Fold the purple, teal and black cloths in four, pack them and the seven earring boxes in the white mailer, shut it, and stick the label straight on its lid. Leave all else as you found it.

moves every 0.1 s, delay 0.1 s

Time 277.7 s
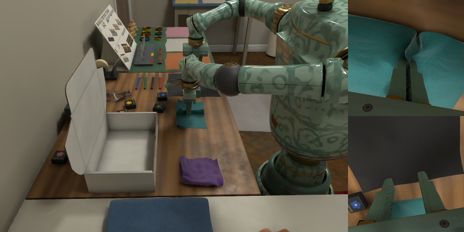C535 R525637538500600500600500499035e583573581 L516661487500600500501500600003e541588421

hold
hold
hold
hold
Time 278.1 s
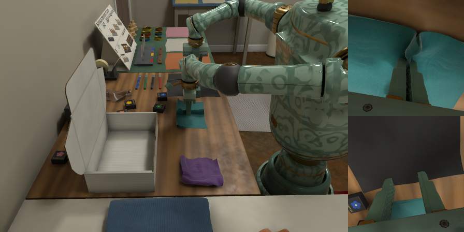C535 R525637538500600500600500499035e583574581 L516661487500600500501500600003e541588421

L500494500500500500495
L501488499
L501485499
L501485499
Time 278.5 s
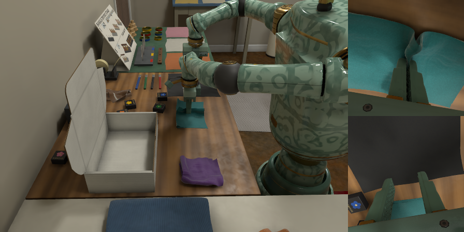C535 R525637538500600500600500499035e583573581 L516658487500600500501500600002e540586421

L501485499
L500486499
L500492499
hold
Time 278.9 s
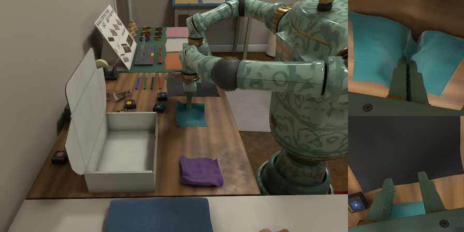C535 R525637538500600500600500499035e583573581 L516652486500600500501500600002e539582419

L501499500
hold
L500498500
L500493500
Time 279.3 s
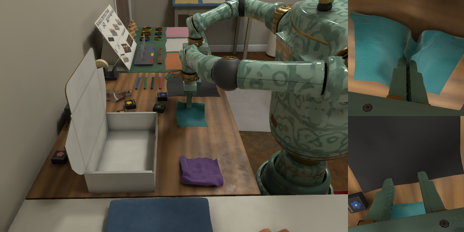C535 R525637538500600500600500499035e583573581 L516652486500600500501500600002e539582419

L500487500
L501484500
L501483500
L500483500
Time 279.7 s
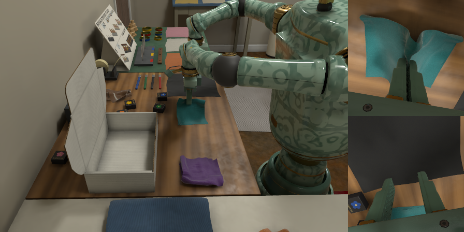C535 R525637538500600500600500499035e583573581 L516646486500600500501500600002e538579418

L500484500
L501485499
L501486499
L500487500
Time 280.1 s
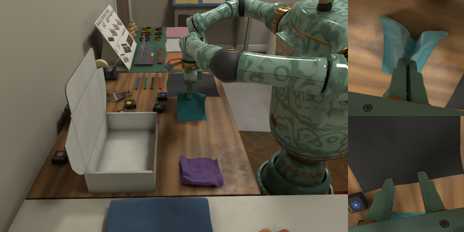C535 R525637538500600500600500499035e583573581 L516639486500600500501500600002e537575418

L500487500
L500486500
L501487500
L501492503
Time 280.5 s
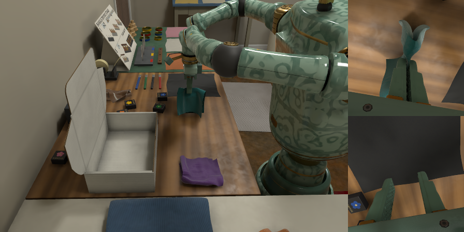C535 R525637538500600500600500499035e583573581 L516634486500600500501500600002e537571417

L500498507
L500500509
L501500508
L501500504
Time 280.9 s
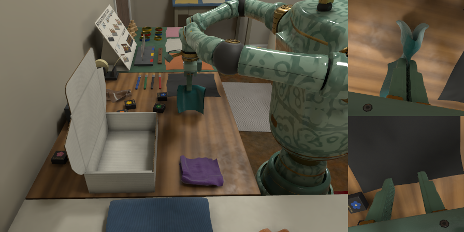C535 R525637538500600500600500499035e583574581 L516632489500600500501500600002e539571420

hold
hold
hold
hold
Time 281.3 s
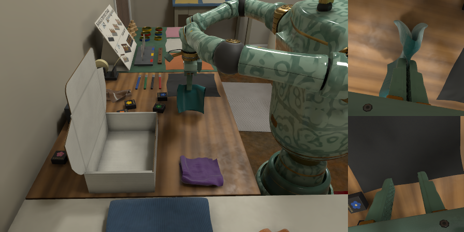C535 R525637538500600500600500499035e583573581 L516633490500600500501500600002e539571421

hold
hold
hold
hold
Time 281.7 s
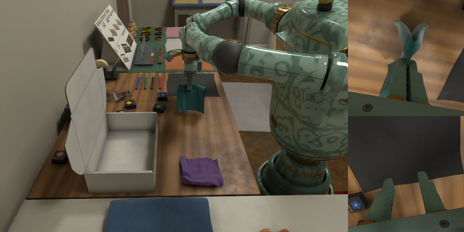C535 R525637538500600500600500499035e583573581 L516633490500600500501500600002e539571421

hold
hold
hold
hold
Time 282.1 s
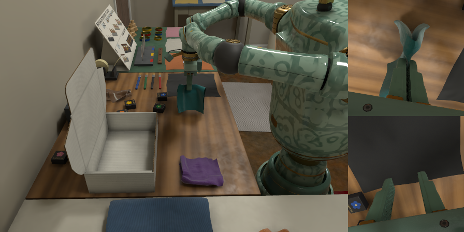C535 R525637538500600500600500499035e583573581 L516633490500600500501500600002e539571421

hold
hold
hold
hold
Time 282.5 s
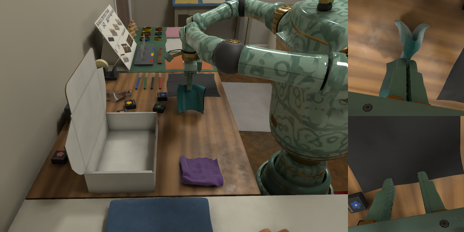C535 R525637538500600500600500499035e583573581 L516633490500600500501500600002e539571421

hold
hold
hold
L500502497501500500500
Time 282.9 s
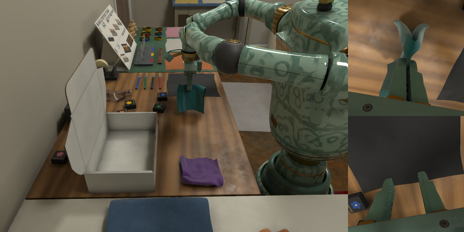C535 R525637538500600500600500499035e583573581 L516633490500600500501500600002e539571421

L500504494503500500500
L500504492504500500500
L501504491504500500500
L501507490504500500500
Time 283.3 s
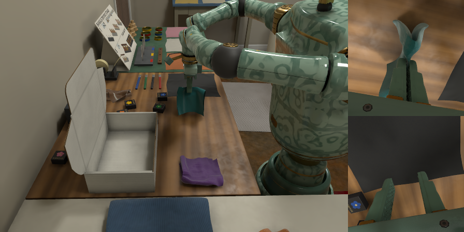C535 R525637538500600500600500499035e583574581 L516634487500600505501495600002e537572417

L501511489505500500500
L500512487506500500500
L500512487507500500500
L501513486507500499500
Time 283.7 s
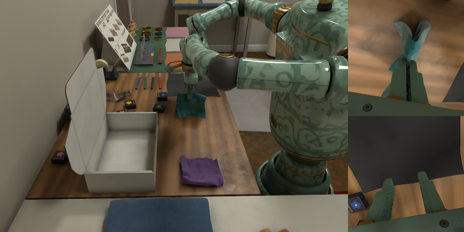C535 R525637538500600500600500499035e583574581 L516639482500599513501487599002e534575407

L501515485507500499500
L501515485508500500500
L501515485508500500500
L501515485507500500500
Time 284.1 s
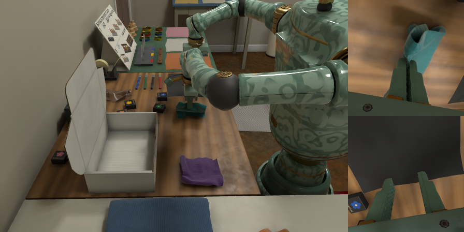C535 R525637538500600500600500499035e583573581 L516646476500597524501476597002e532582394

L501516485508500500500
L500516486508500500500
L500515486507500500500
L501512486506500500500e505510478
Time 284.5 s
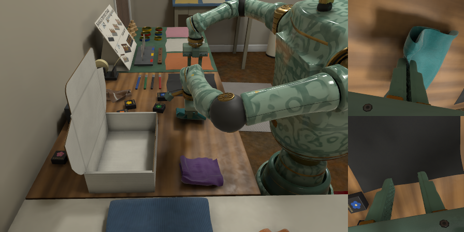C535 R525637538500600500600500499035e583573581 L516653470500594535501465594002e533590382

L501509486505500500500
L501507487504500500500
L501506488504500500500
L500504492503500500500
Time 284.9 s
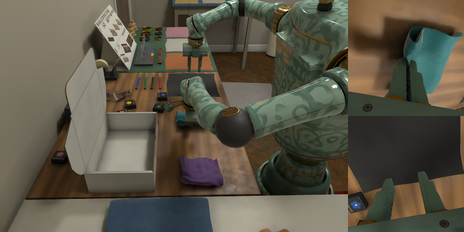C535 R525637538500600500600500499035e583573581 L516657464500591542501458591002e535594373

hold
hold
hold
hold
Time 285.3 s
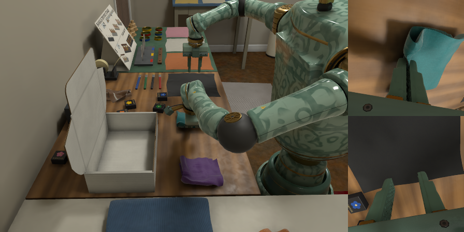C535 R525637538500600500600500499035e583573581 L516658462500590544501456590002e537596370

L500499499506500500500
L500499498511500500500
L501500497513500500500
L501500498512500500510
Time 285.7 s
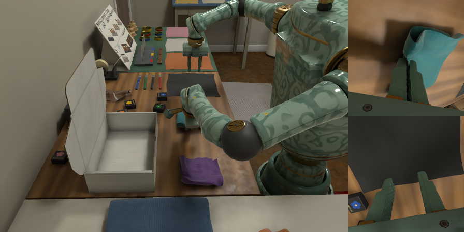C535 R525637538500600500600500499035e583573581 L516658462500585553501447585002e538598366

L500499499508500500508
L500498500503500500512
hold
L501499500499500500509
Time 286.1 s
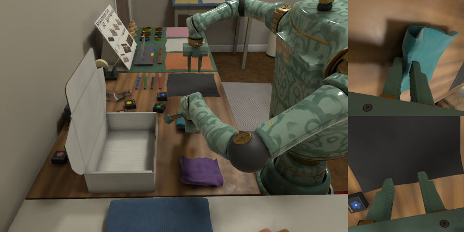C535 R525637538500600500600500499035e583573581 L516657461500580561501439580020e542602361

L501498496495500500500
L500496492490500500500
L500495491487500500500
L500496491487500500500
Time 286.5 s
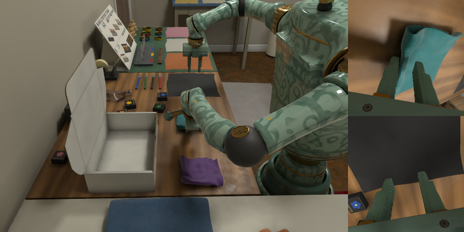C535 R525637538500600500600500499035e583573581 L516656459500585552501448585021e540599362

L500494494486500500500
L500491496485500500504
L500489497485500500500
L500489497485500500505
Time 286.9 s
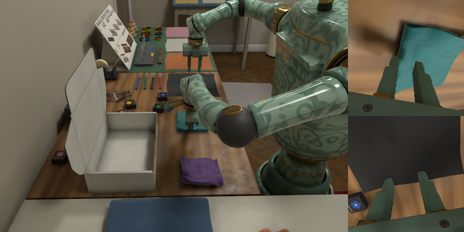C535 R525637538500600500600500499035e583573581 L516653457500594533501467594025e535590369

L501489498485500500500
L500488498485500500500
L500488498485500500500
L501489498486501500500
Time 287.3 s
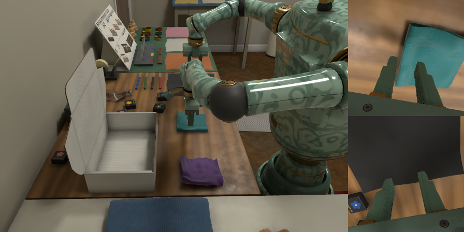C535 R525637538500600500600500499035e583573581 L516649456500599511501489599026e532580379

L502492499491507500500
L503495500497513500503
L503496500500515500500
L503497500500516500500
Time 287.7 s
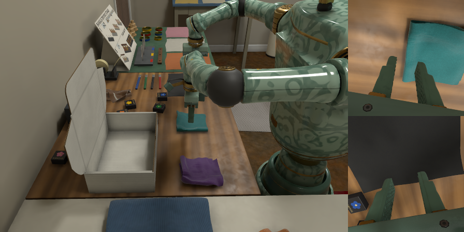C535 R525637538500600500600500499035e583573581 L517646456500600500511500599028e531575386

L503497501500516500500
L504496502500515500500
L504496501500515500500
L504497500500516500500
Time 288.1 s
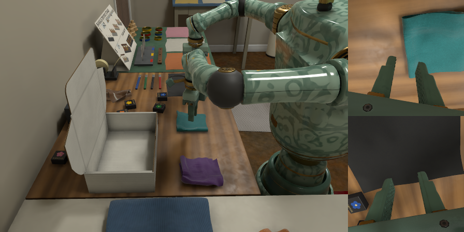C535 R525637538500600500600500499035e583573581 L518644456500600500537500593029e531576386

L503497501500516500500
L503496501500516500503
L504496501500515500500
L504497501500515500500
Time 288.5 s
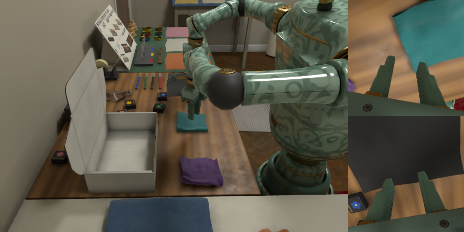C535 R525637538500600500600500499035e583573581 L519643456499600500558500581032e531576386

L503497501500516500500
L503496501500515500500
L504496501500515500500
L504497501500516500500
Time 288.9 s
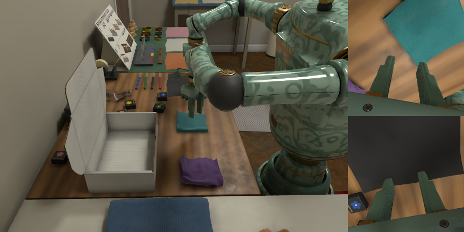C535 R525637538500600500600500499035e583573581 L520642457499600500574500567032e531577386

L503497500500516500500
L503496500500515500500
L503496501500515499500
L504496501500516500503
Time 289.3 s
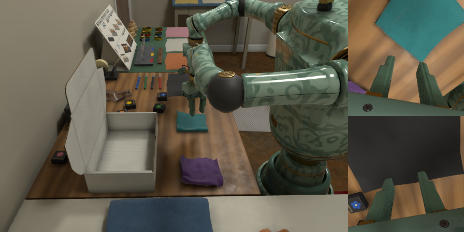C535 R525637538500600500600500499035e583573581 L522640457500600500589500545032e531578385

L504497501500516500500
L504497501500515500500
L503496501500515500500
L503496501500516500500
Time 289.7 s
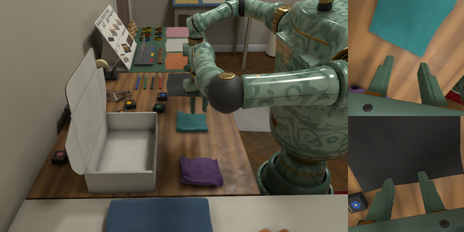C535 R525637538500600500600500499035e583573581 L523639458500600500598500522035e531578386

L504497501500515500500
L504497501500514500500e500505501
L502498501500509500500e500505501
L501499500
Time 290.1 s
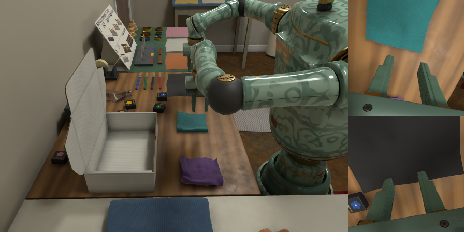C535 R525637538500600500600500499035e583574581 L525637458500600500600500502035e531580386

hold
hold
hold
B500496500
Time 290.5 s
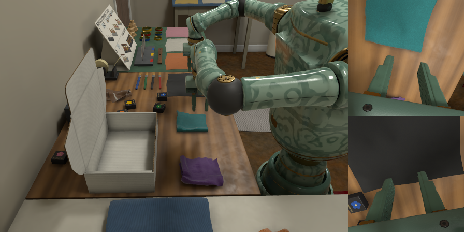C535 R525637538500600500600500499035e583574581 L525637458500600500600500499035e531580386

B500488500
B500479500
B500472500
B499465500
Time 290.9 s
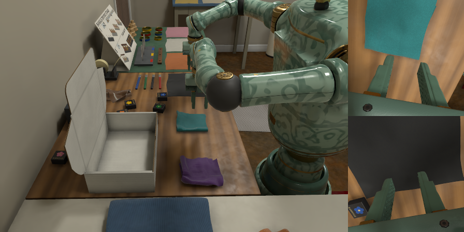C535 R525637545500600500600500499035e583574586 L525637464500600501600500499035e531580391

B499459500
B499455501
B500451501
B500449500
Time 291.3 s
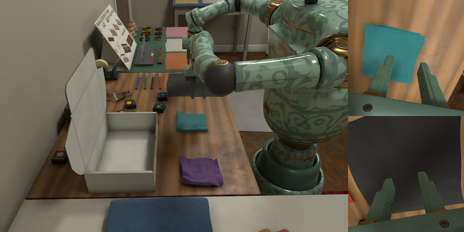C535 R525637563500600500600500499035e583574603 L525637483500600500600500500035e531580408

B499448500
B499449500
B499451500
B500455500
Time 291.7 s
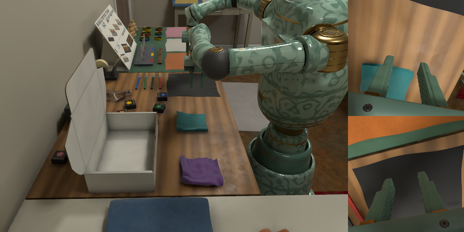C535 R525637586500600500600500499035e583574626 L525637506500600500600500500035e532580431

B500459500
B499465500
B499472500
B500480500
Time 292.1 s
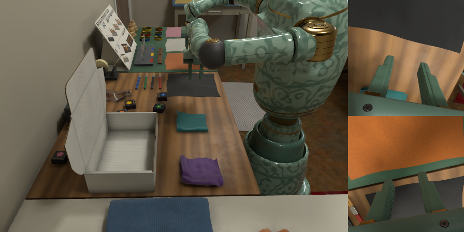C535 R525638603500600500600500499035e583574644 L525637523500600500600500500035e532580449

B500488500
hold
hold
R501509486 L501510499
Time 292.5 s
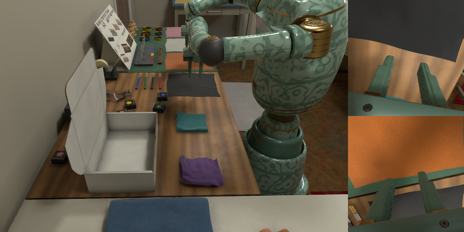C535 R525637608500600500600500499035e583574650 L525637527500600500600500500035e532580455

R500521474 L500520501
R500525470 L500524501
R500524470 L500524501
R501524470 L501524501
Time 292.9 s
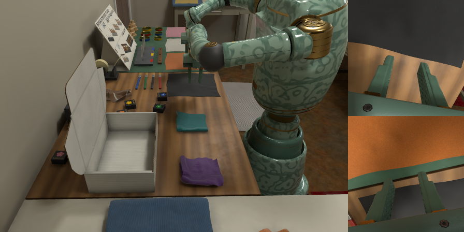C535 R525646597500600500600500499035e577576648 L525646527500600500600500500035e532585455

R500524470 L501523501
R500524470 L500523501
R501522472 L500522500500501500500
R501515482 L501515500
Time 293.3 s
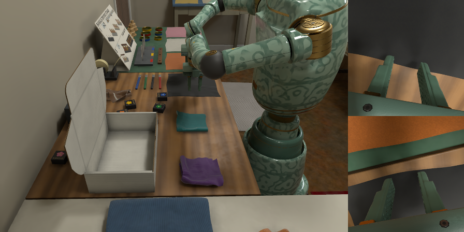C535 R525657584501600500600499499035e567582641 L525656528500600500600500500035e534592456

R500508494 L501508500500500500500
R500505500 L501505501
R501504501 L500505501
R501504500 L500505500
